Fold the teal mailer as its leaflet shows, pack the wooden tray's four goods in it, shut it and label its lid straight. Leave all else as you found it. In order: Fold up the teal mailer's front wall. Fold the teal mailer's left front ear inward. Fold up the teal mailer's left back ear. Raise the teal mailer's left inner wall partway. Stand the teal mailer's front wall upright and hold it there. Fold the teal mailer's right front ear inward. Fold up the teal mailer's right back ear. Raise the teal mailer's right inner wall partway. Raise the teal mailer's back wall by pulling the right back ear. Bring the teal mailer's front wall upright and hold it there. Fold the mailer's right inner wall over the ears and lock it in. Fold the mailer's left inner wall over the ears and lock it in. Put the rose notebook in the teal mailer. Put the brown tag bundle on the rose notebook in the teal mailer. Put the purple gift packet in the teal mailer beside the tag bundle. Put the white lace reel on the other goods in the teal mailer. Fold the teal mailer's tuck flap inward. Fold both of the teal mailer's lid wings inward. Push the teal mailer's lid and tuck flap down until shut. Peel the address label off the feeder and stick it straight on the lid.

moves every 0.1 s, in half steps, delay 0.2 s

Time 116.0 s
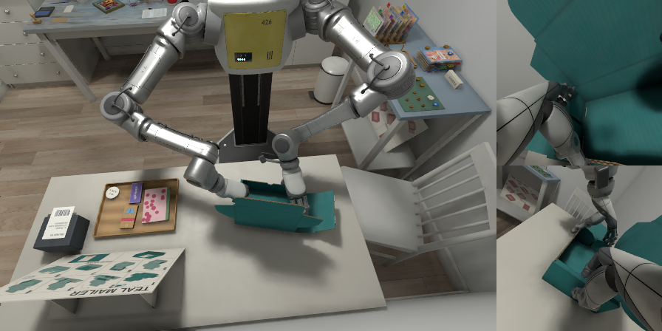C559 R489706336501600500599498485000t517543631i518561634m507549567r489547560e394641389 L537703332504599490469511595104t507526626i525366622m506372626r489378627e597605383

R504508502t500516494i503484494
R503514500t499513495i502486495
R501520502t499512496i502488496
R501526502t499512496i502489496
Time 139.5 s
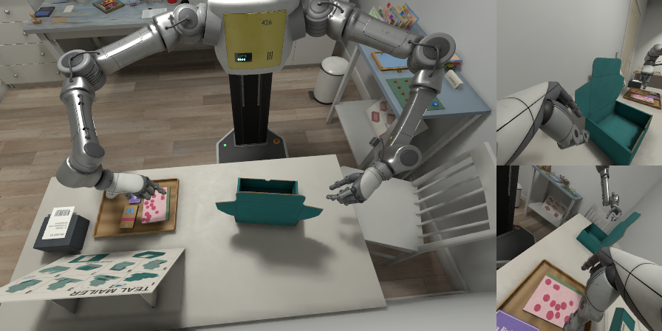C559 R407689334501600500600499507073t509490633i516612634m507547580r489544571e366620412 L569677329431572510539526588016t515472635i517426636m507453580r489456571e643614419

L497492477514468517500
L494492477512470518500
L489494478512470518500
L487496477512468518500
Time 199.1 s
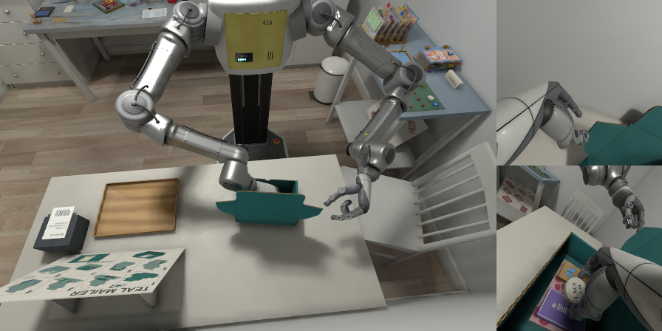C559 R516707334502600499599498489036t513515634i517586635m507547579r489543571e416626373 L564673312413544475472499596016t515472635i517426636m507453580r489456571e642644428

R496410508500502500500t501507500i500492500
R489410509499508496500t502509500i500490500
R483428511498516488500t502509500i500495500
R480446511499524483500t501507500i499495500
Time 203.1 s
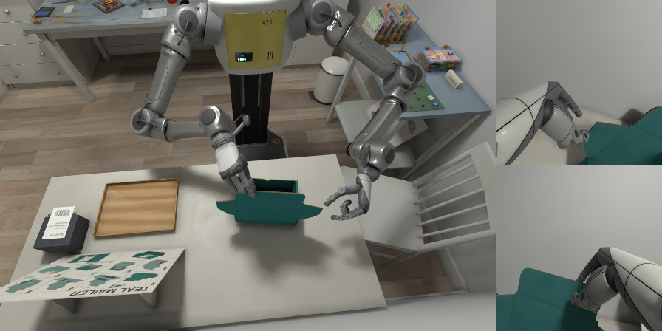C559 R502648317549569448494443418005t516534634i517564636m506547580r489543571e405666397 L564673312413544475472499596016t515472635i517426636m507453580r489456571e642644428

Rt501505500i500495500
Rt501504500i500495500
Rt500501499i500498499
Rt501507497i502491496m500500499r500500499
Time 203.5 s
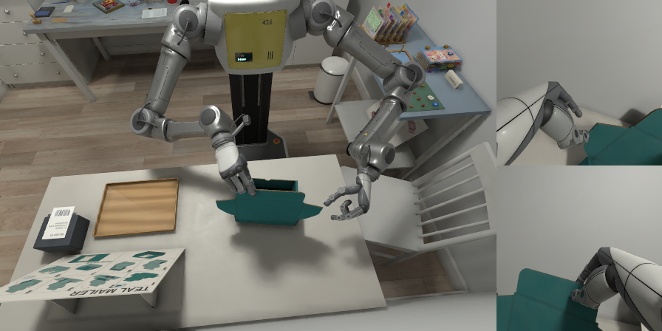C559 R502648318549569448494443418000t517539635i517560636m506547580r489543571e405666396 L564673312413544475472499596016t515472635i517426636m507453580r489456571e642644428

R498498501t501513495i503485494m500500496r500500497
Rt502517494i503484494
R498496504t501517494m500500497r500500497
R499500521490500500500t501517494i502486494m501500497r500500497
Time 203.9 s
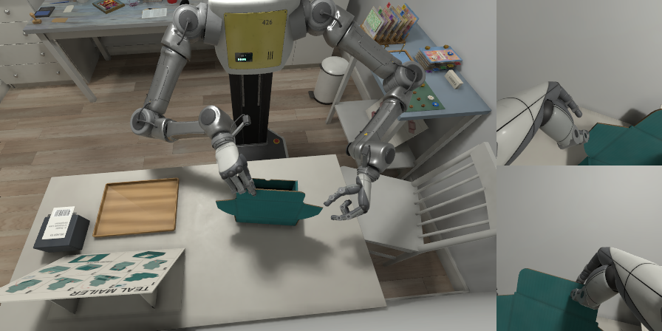C559 R502648317549570448494443418000t517540634i518557635m506547578r489543570e405666396 L564673312413544475472499596016t515472635i517426636m507453580r489456571e642644428

R501504538477500501500t501516494m501500497r500500497e496534529
R501510546470500501500t501516494m500500497r500500497
R501514546467500501500t502516494m500500497r500501497
R500522544464500501500t501515495m500500497r500501497
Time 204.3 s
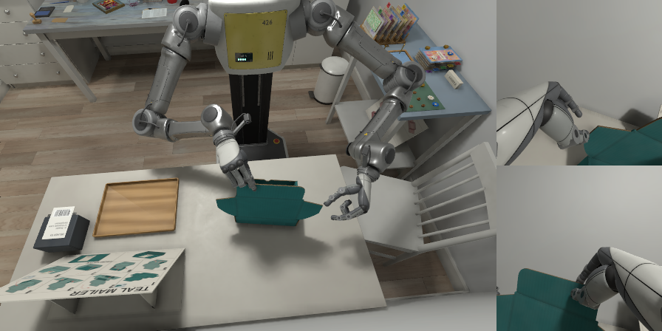C559 R502648322549564441494435424000t517541634i519557635m507547574r489543566e405670399 L564673312413543475472499596016t515472635i517426636m507453580r489456571e642644428

R500530541463500502500t501515495m500500497r500501497
R499538537463500502500t501514495i502484493m500500497e507560575
R500544531463500502500t501512496m500501497r500501498
R501550523466500502500t500510497
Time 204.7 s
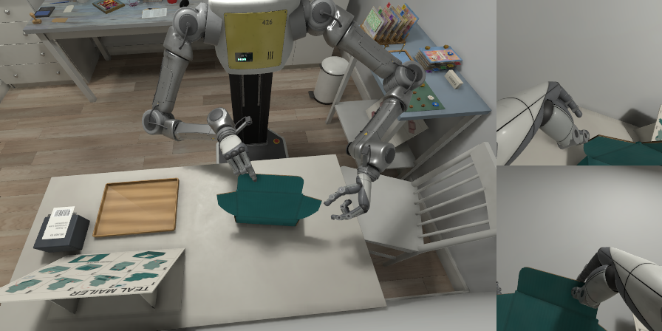C559 R503651331548547426495417444000t518544633i518559636m507547570r489545562e406682412 L564673313413543475472499596016t515472635i517426636m507453580r489456571e642644428

R500554516468498503500t500506498i503486495
R499556511481498502500t499500500i501494498m500500501
R499554506t500498501i500498500m500499501r500499501
R498544501t500498500i499499499
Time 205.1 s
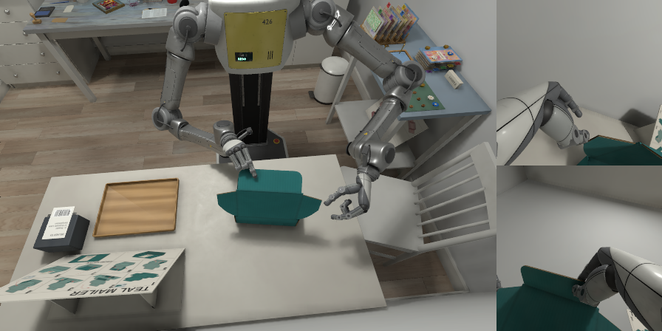C559 R503659336547529416497406466000t518547632i518561636m507548568r489545561e408693427 L564673313413543475472499596016t515472635i517426636m507453580r489456571e642644427

R499540498t500500499i500497499
R499538496i500496499
R498534494t500500499i501495499
R496526495t500497500i501497498
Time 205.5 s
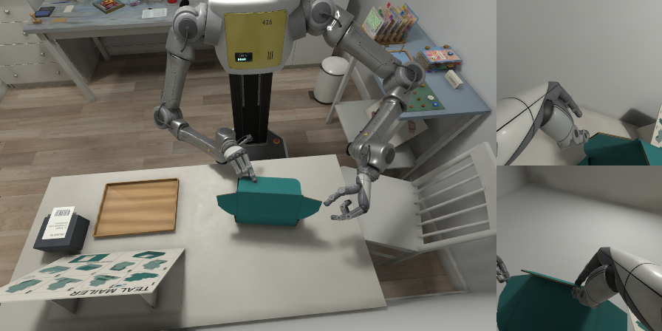C559 R503668337547528416497406467000t517543633i516566637m507548569r489544561e408695431 L564673312413544475472499596016t515472635i517426636m507453580r489456571e642644427

R499514498t500499500i501493497m500500502r500500502
R499490506t499497500i500494496
R499468511t499497500i500492496m500499505r500499504
R498452504t499492501i500497497m500499505r500499505e506498492
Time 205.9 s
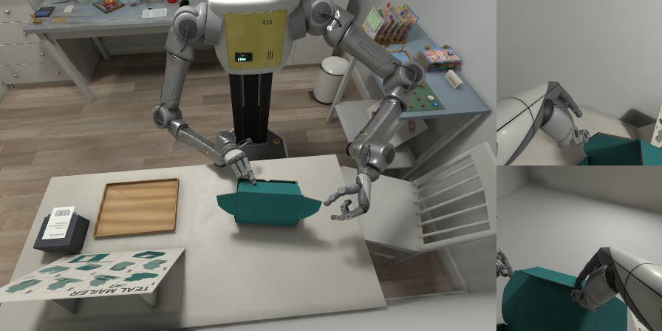C559 R503671336547528416498406467003t517539633i516570637m507547570r489544563e407694431 L564673312413544475472499596016t515472635i517426636m507453580r489456571e642644427

R493444498502500499500t498490501i500503498m500500505r500499506e503494485
R473456517506500495500i500505499m500500505e488498507
R452476539512500490500i499506500m499501504r500500503e468500537
R445486540519500485500e463498541
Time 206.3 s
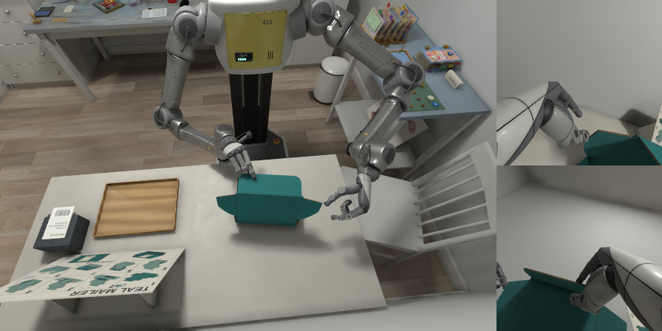C559 R503661337548529417497406466011t515530634i517569633m507547576r489543569e408694431 L564673312413543475472499596016t515472635i517426636m507453580r489456571e642644427

R447488523525500480500i500502501m500500502
R449494504529500479500i500501502r500500501
R448498491529498479500i500500502m500500501
R449500482529498479500
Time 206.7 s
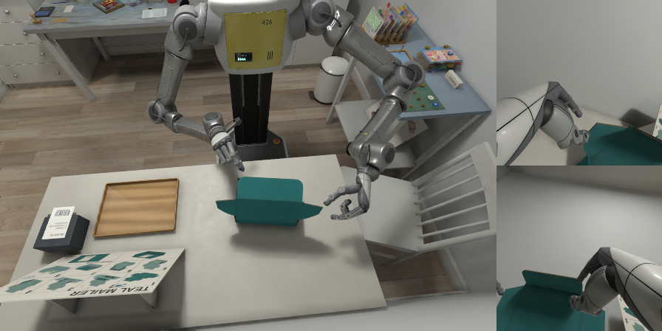C559 R492659344552536423487414451016t515528634i516574634m507547580r489543571e401694438 L564673313413544475472499596016t515472635i517426636m507453580r489456571e642644428

R451500478529500479500e464472491
R453500474527500480500e464468485
R454502473527500480500e464468485
R454500473529500479500e463466484
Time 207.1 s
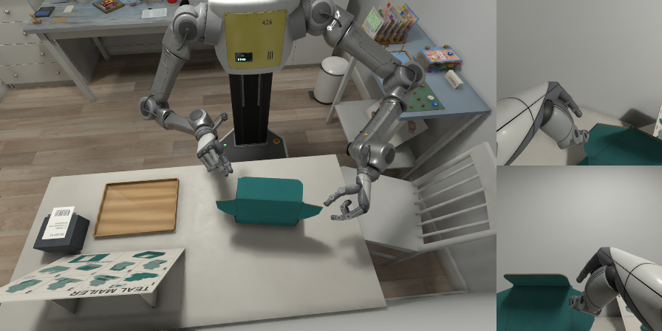C559 R481660340560543432475430434016t515528634i516574636m507547580r489543571e393689439 L564673312413544475472499596016t515472635i517426636m507453580r489456571e642644427

R453500471529500479500e463462484
R453502471527500480500e462460485
R455506470527500480500e464458485
R460512468529500479500
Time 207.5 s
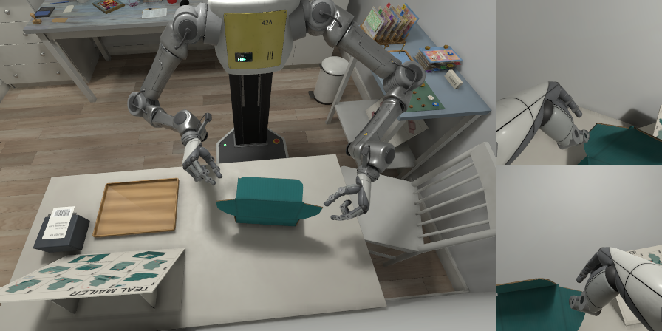C559 R472660334568546442466450420016t515528634i516574636m507547580r489543571e385681436 L564673312413544475472499596016t515472635i517426636m507453580r489456571e642644427

R465518467529500479500
R479526468527500480500
R492534468529500481500
R503540472530498480500
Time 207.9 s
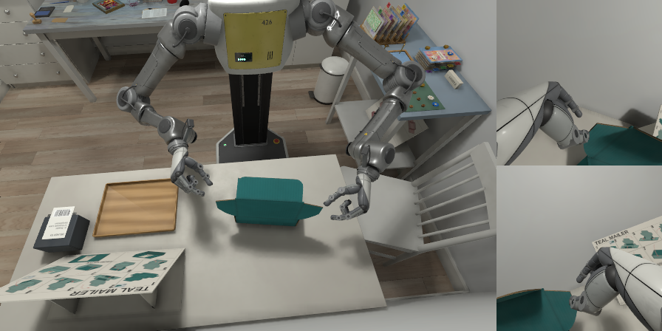C559 R464664327576545453460474412016t515528634i516574636m507547580r489543571e378673434 L564673312413544475472499596016t515472635i517426636m507453580r489456571e642644427

R507538476527498480500
R505522488517500489500
R503506497
R500500503
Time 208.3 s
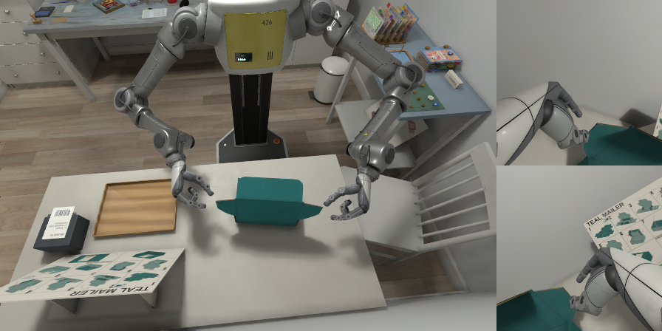C559 R465672321583542463460499409016t515528634i516574636m507547580r489543571e378671430 L564673312413544475472499596016t515472635i517426636m507453580r489456571e642644427

hold
R501500502 L497498503
R514504501 L486504509
R528510500e523516487 L474508516
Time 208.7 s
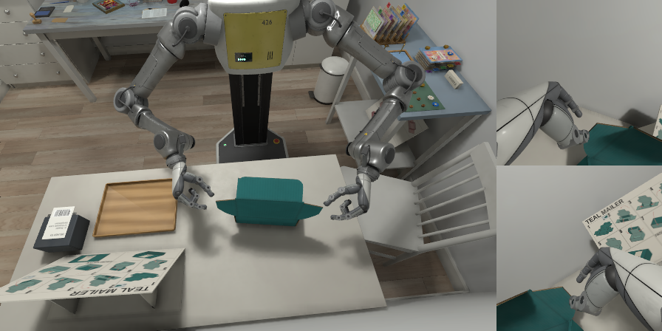C559 R465672321583542463459500409016t515528634i516574636m507547580r489543571e378670429 L564673312413544475472499596016t515472635i517426636m507453580r489456571e642644428

R535512502e527520486 L466510515
R537512501e530522486 L462512511
R536512499e530522486 L463512505
R533512499 L465512505
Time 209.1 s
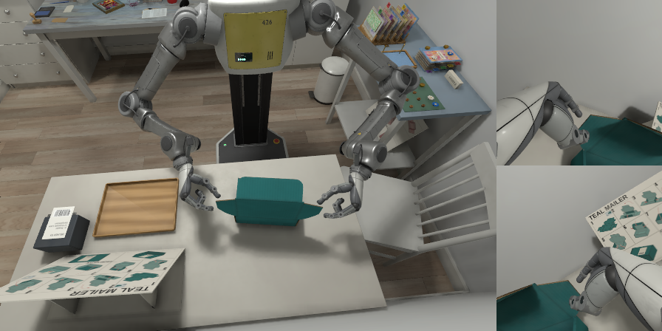C559 R471675321583542463459500409016t515528634i516574636m507547580r489543571e382673427 L559675315413544475472499596016t515472635i517426636m507453580r489456571e640649428

R520506502 L478506505
R507500502
hold
R500498503t500501500i500497500 L498498501t501497500i500502500
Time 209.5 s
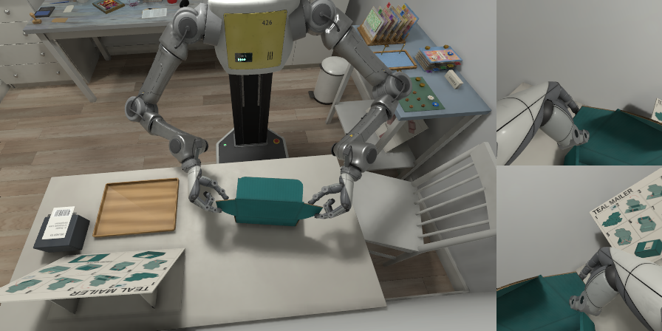C559 R477677320583542463459500409016t515528634i516574636m507547580r489543571e387677425 L553677315413544475472499596016t515472635i517426636m507453580r489456571e636654427

Rt501504500i500494500 Lt501494500i500505500
Ri500494500 Lt501494500i500505500
Rt500504500i500494499 Lt501495500i500505500
Rt500503501i500494500 Lt501495500i500506500
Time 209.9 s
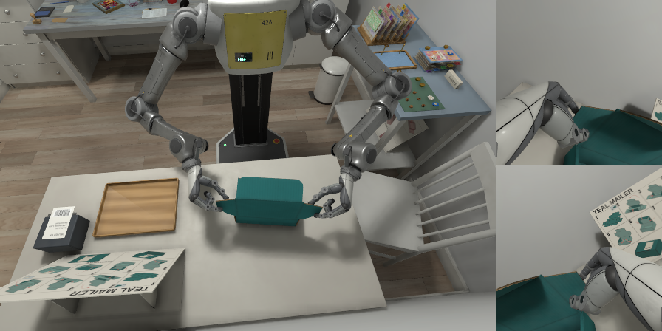C559 R477677320583542463459500409012t515530634i517570636m507547580r489543571e387678425 L553677315413544475472499596011t515468635i517429636m507453580r489456571e636654427

Rt500503500i500495500 Lt501495500i500506500
Rt501504500i501495500 Lt501495500i501506500
Rt501506500i501494500 Lt501495500i501506500
Ri501494500 L500498503t501495500i501507500
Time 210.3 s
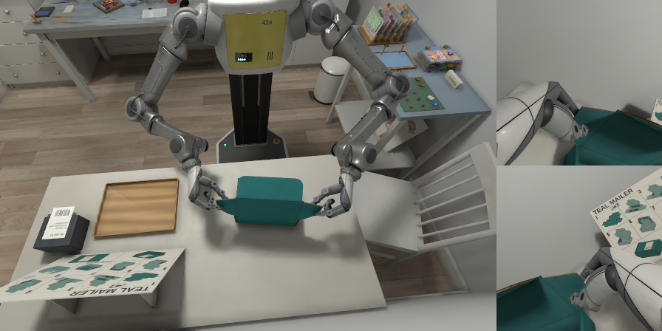C559 R477677320583542463459500409005t516534634i517564636m507547580r489543571e387678425 L553677315413544475472499596001t516462635i517436636m507453580r489456571e636654427

Rt501505500i500499500 Lt501495500i500501499
Rt501505500i500501499 Lt500499500i500504499
Rt501505500 Lt500493497i501509496m500500499r500500499
Rt501505500 Lt501488495i503516494m500500496r500500497
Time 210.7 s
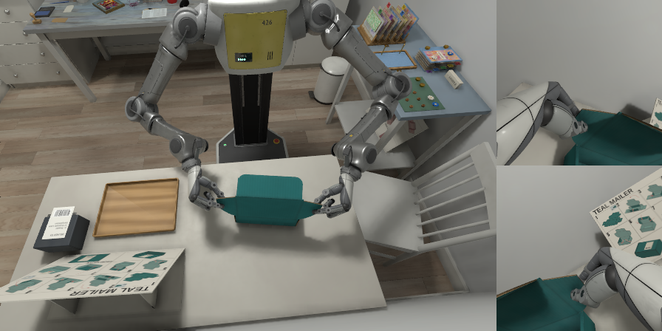C559 R477677320583542463459500409000t517540635i518560636m507547580r489543571e387678425 L553677315413544475472499596000t517457635i517440636m507453580r489456571e636654427

Rt500503499i500496499 Lt501483493i503518492
Rt501508497i502489497m500500497r500501498 Lt502483493i503517493m500500497r500500497
Rt501514494i503483494r500500497 Lt501484494i503516494m500500497r500500497
Rt501516493i503484493m500500496r500500497 Lt501484494m500500497r500500497
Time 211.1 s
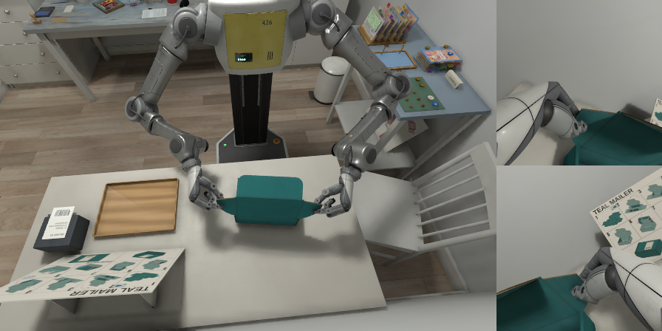C559 R477677320583542463459500409000t517544635i517561635m507547580r489543571e387678425 L553677315413544475472499596000t517456634i518442635m507453576r489456569e636654427

Rt501516494i502484494m500500497r500500497 Lt501484494m500500497r500499497
Rt501516494m500500497r500500497 Lt501484494m500500497r500499497
Rt501516494m500500497r500500497 Lt501484494m500500497r500499497
Rt502516494m500500497r500500497 Lt501484494m500500497r500499497
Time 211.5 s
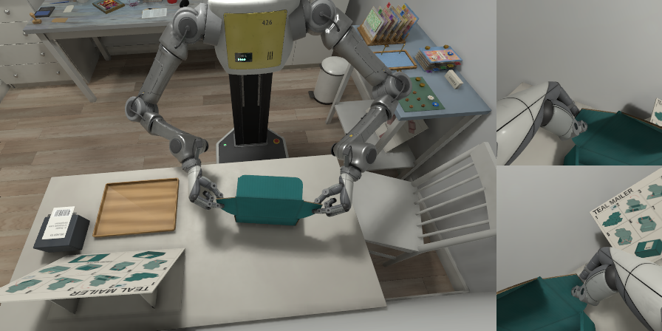C559 R477677320583542463459500409000t518544634i518559635m507547576r489544567e387678425 L553677315413544475472499596000t517456634i518442636m507453573r489456565e636654427

Rt502516494m500500497r500501497 Lt501484494m500499497r500499497
Rt502516494m500500497r500501497 Lt501484494r500499498
Rt502516494m500500497r500501497 L501498504t501484494r500499499
Rt502516494m500500497r500501498 Lt501484494
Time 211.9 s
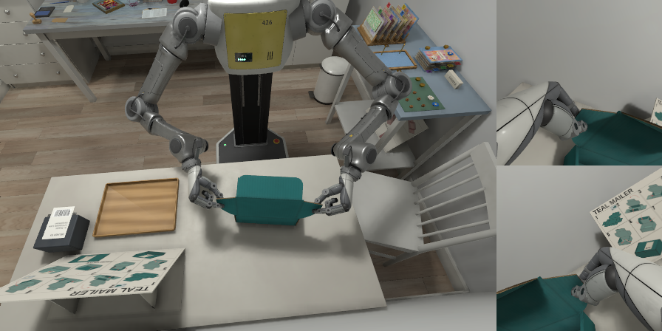C559 R477677320583542463459500409000t518544634i518558635m507547572r489544563e387678425 L553677315413544475472499596000t517456634i518442636m507452569r489454561e636654427

Rt502516494m500501497 L501496504t501484494
Rt502516494r500502499 Lt502484493
Rt502516494 Lt502484493
Rt502516494 Lt502484494
R499498506499504498500t502516494 L499498506498496501500t502484494
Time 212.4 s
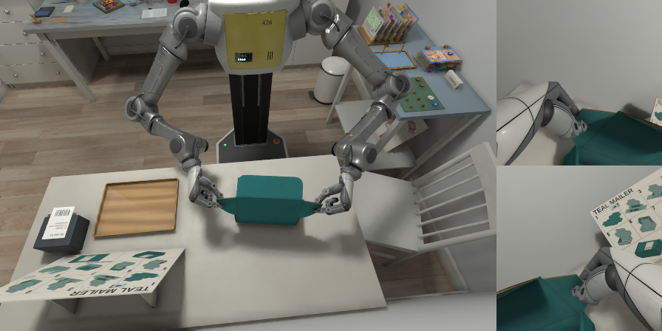C559 R477677320583542463459500409000t517544634i518558635m507549568r489546561e387678425 L553677316413544475472499596000t517456634i518442636m507452568r489453560e637654428

R502500512499514498500t502516494 L496500511498486501500t502484494
R503500516499520498500t502516494 L496500517498480501500
R506500516500522497500t501516494 L497498518498478501500
R511500520499526498500t501516494 L492500519498474501500
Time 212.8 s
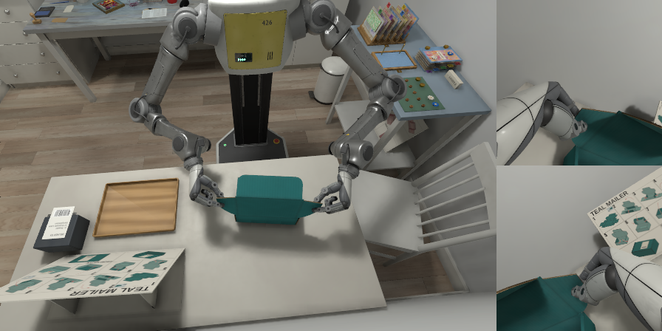C559 R477677321580542458454499411000t517544634i518558635m507549568r489547560e389680426 L553677316415543470466499594000t517456634i518442636m507452568r489453560e635659430

R516502526497532497500t501516494e571552520 L485500526498470501500e449578529
R523502528497534497500t501515494i503484493e583554519 L479500531497466503500e436582529
R530502530497536497500t501515494e599556517 L471502534495462504500e421586527
R537504529497538497500t501513495e610550513 L464504532497460505500t501487495i502518493e407584520
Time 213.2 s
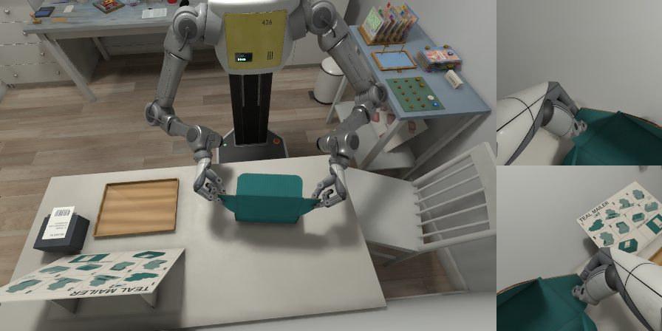C559 R478677325571540441436499423000t518545634i517559635m507549568r489547560e400690431 L552678320423542453448500585000t518455633i518442636m507452568r489453560e628673436

R542506525497540497500t501513495e614542509 L460504530497462503500e398576514
R543508521497538497500t501513495i503483493e610530508 L458508527497464503500e397566510
R541510518497534497500t501514495e591518497 L458510522497466503500e400554505
R539512512499532498500t501514494e568504482 L462512516498468501500e408542501
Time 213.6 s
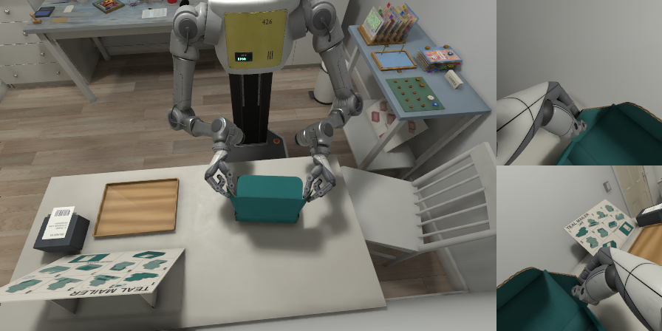C559 R484678330552537423417499444000t518545634i518559635m507549568r489547560e421701435 L548678326438539432426501567000t518455633i517441636m507452568r489453560e611690442

R535512508499530498500t501515494e559498477 L463512512498470501500t502485494e413532499
R528514508499520498500t501515494e547500487 L469514513498478501500e437522503
R517518514500508500500t501515494e522504505 L480518517
R510522518t501515494e501506514 L490522519
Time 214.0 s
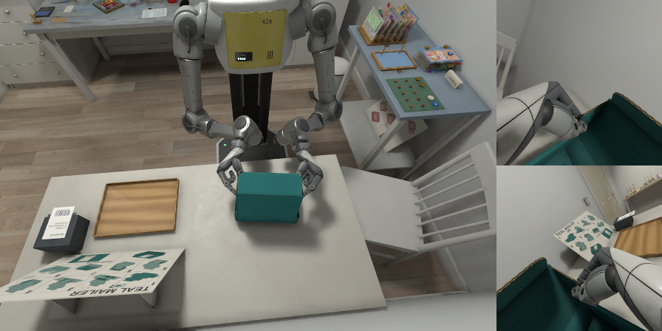C559 R490679332533535412406500465000t517544634i518559635m507549568r489547560e437703433 L542679330456537418412501548000t517456634i517441636m507452568r489453560e592699444

R508528519t501516494 L492528519
R504534517503494500500t501516494i503484494 L497534518503506500500
R500536516503492500500t501516494 L498536517503508500500t502484494
R499534514503490500500t501516494 L500536513503510500500t502485494
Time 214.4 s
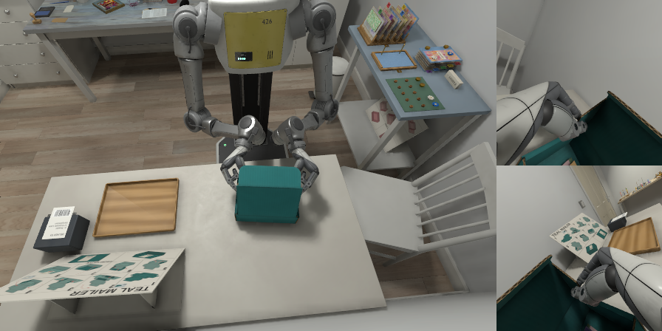C559 R491683337531535411406499467000t517543634i518559635m507549568r489547560e439704436 L542683334458536417411501545000t517457634i517441636m507452568r489453560e589702448

R497528513502488499500t501515495i502482493 L500530510503512500500t502485494
R498522507t501515495 L501524507503510500500t502485494
R500512503503494500500t501515495 Lt502484494
Rt501515494 Lt502483494
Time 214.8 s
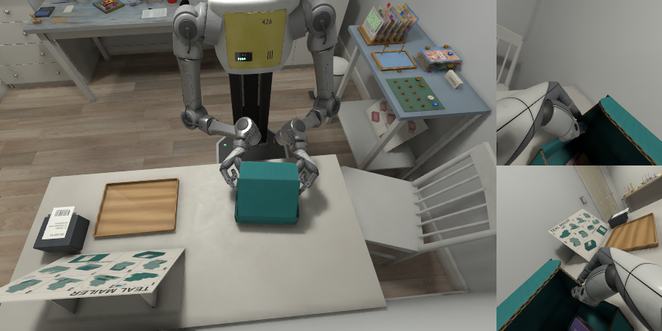C559 R490689340535535413407499462000t517544634i517560636m507548568r489547560e434705441 L543689337454537419413501550000t517457634i517441636m507452568r489453560e592702454

Rt501515494 Lt502483494
Rt501515494 L498504501t502483494
Rt501512496i503485494 L500502503t502486496i503515494
Rt500509497i502488495 L502498506502502499500t501489496i502512495
Rt500508498i502490497 L502496506t501494498i501506498
Rt500507498i501491497 L501496504502502499500t500499500i499500500e511494494
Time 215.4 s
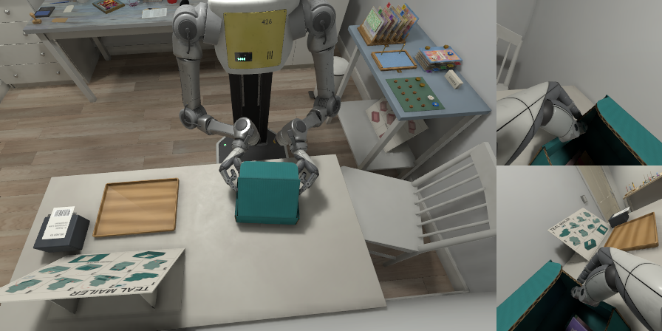C559 R490690340536535414408499461000t517544634i517559635m507548568r489547560e433706442 L543690337454537419413501550000t517458634i517441636m507452568r489453560e593702455

Rt500507498i501492497 Lt500500499
Rt501506498i501493497m500500501 Lt500500499i500499500
Ri501493498r500499501
Rt500505498m500500502 Lt500501500i500499500
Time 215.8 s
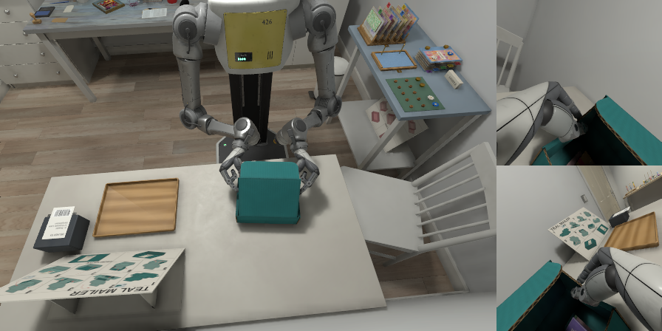C559 R490690340536536414408499461000t517542634i518559635m507548568r489547560e433705442 L543689338455538419413502550000t517460634i517440636m507452568r489453560e594702455

Ri501493498r500499502 Lt499504500i499495499m500500501
Lt499507501i499493499m500499504r500502505
Ri501494498m500499501 Lm500500505r500503507
Lt500503500i500497500m500503506r501503507
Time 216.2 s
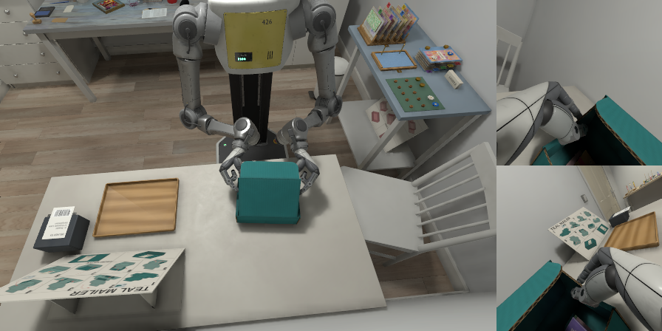C559 R490690340536536414408499461000t517542634i518559635m507548569r489546562e433705442 L543689338454538420414502550002t516462634i517437636m507452569r489454561e595702454

Rr500500501 L503496516t500499500i500501500m499502506r500501506
Rm500500501 L506490542500502500500m499501505r500500504
L516486560501506502500i500501500m500499504e533496543
L530484555503512500500
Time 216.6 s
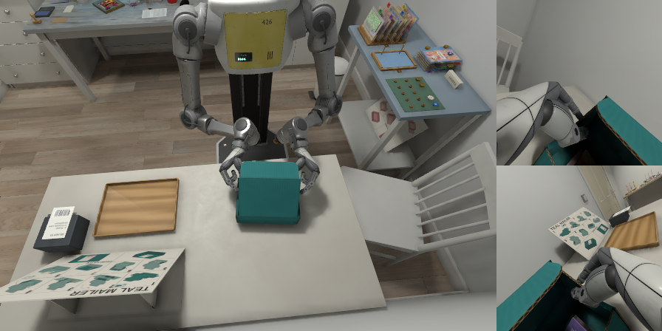C559 R490690340536536414408500461000t517542634i518559635m507547570r489546563e433705442 L544689340454538420414502551006t516466634i517433635m507454576r489457570e595702455

L547484541504514499500m500500502
L559484527503516500500e584464532
L555482504505518493500t499504500i499496500e589450504
L539482478512520483500t499508500i500493500e583438460
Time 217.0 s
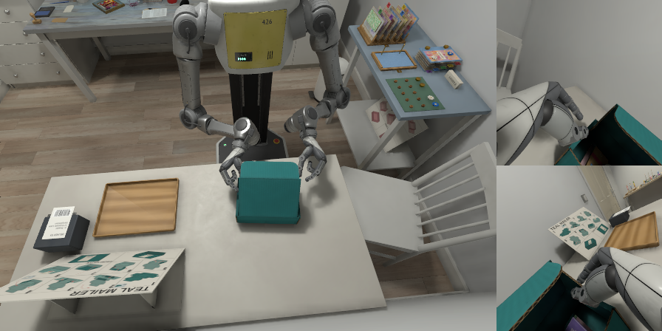C559 R490690340536536414408499461000t517542634i518559635m507548571r489546563e433705442 L551686350447540425418500558006t516465634i517433635m507453580r489457571e605699465

L527480460516520476500t498510500i499490500e576430429
L521478454517520473500t498511500i499489500e570424421
L520476455515522472500t498511500i499489500e563418422
L518476456517522473500t498511500i500489500e555414426
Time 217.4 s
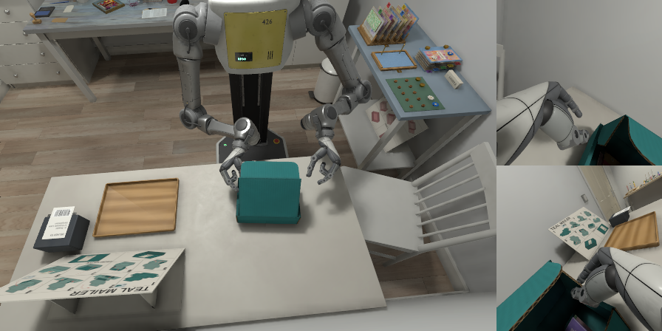C559 R490690340536536414408499461000t517542634i518559635m507548571r489546563e433705442 L559683345443553437428504569018t515474634i516425635m507453580r489457571e623687459

L514474457517522473500t498511500i500489500e545412426
L508466460517522473500t498511499i500489500
L499460464517522473500t498511499i500489500
L490454472517522473500t498510500i500490500
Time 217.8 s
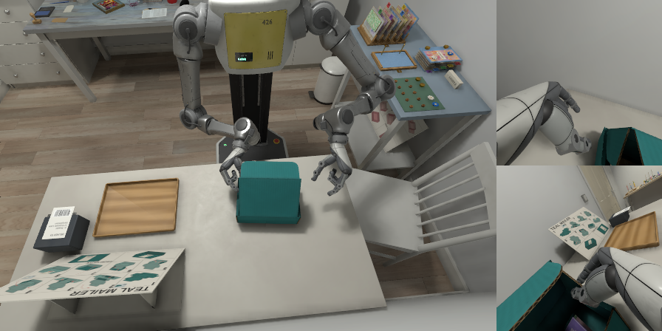C559 R490690340536536414408499461000t517542634i518559635m507548571r489546563e433706442 L563679336446571454442509581039t512487634i516411635m507453580r489457571e635669443

L480452483515522472500t499507500
L474452490515522472500
L468452496517522473500
L464454501517522473500
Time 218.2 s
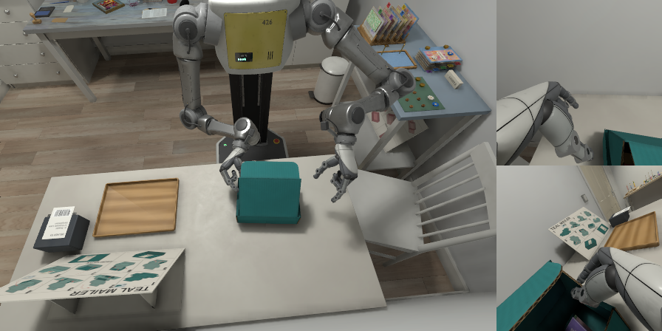C559 R490690340536536414408499461000t517542634i518559635m507548571r489546563e433706442 L561670331456585471458509590056t510499634i516399635m507453580r489457571e638652428

L460458505517522473500
L457462504517522473500
L454466504517522473500e459442435
L451472504517522473500e458444439
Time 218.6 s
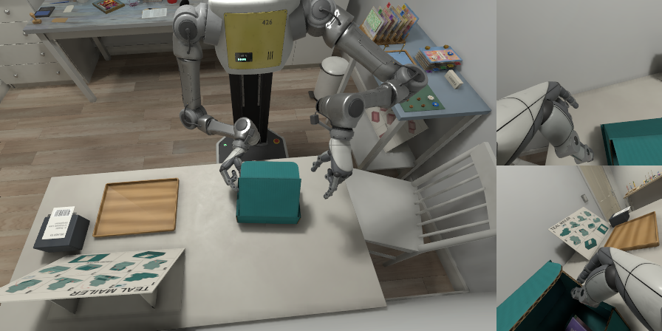C559 R490690340536536414408499461000t517542634i518559635m507548571r489546563e433706442 L554662332471595488474504597057t510499634i516399635m507453580r489457571e635638414

L448480506517520473500
L445486506517522473500
L438494507515520477500
L425504510510514484500
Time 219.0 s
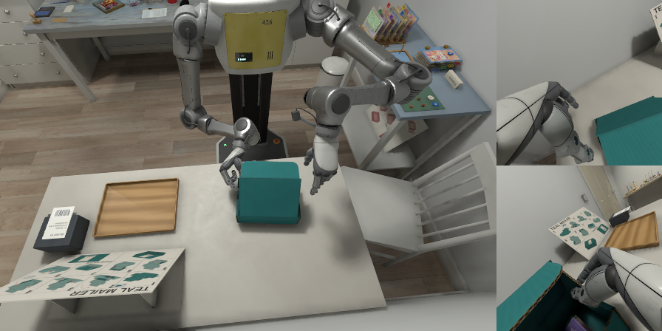C559 R490690340536536414408499461000t517542634i518559635m507548571r489546563e433706442 L544657333490599503490496599057t510499634i516399635m507453580r489457571e626626401

L412516513505508491500
L402526513
L419524512
L460512508
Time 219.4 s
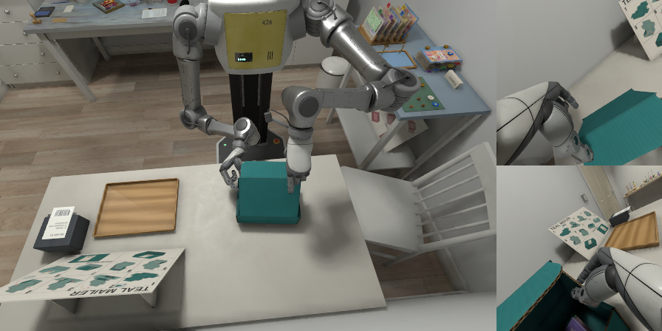C559 R490690340536536414408499461000t517542634i518559635m507548571r489546563e433706442 L528659336501599511499489599057t510499634i516399635m507453580r489457571e611623391

L491500505500500500500
hold
hold
L505518506503498500500e505504503
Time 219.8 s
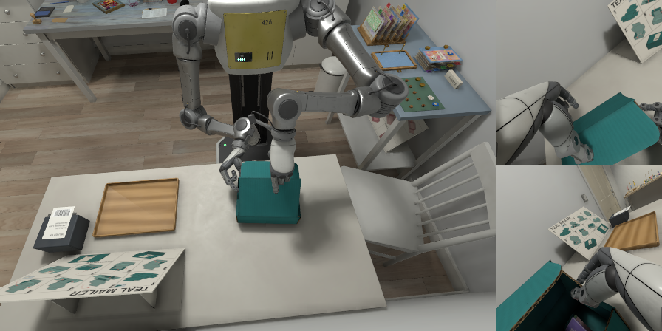C559 R490690340536536414408499461000t517542634i518559635m507548571r489546563e433706442 L520662337502599511499489599057t510499634i516399635m507453580r489457571e602626387

L509536511506496501500
L509534511508498501500
L504524507510500500500
L500526503512500498500
